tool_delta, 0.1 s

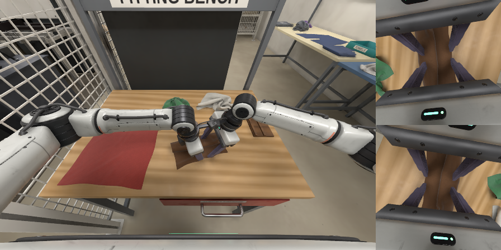R 87 485 301, -30 95 8, -28 -16 95, 80. L 40 485 288, 20 95 22, 28 16 -95, 80. Base. Head 0 49. Camera 1368, 0 75 66, 100 0 0

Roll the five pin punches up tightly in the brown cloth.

R500496502502500501506 L499505501498501500506 B500500500 E500500
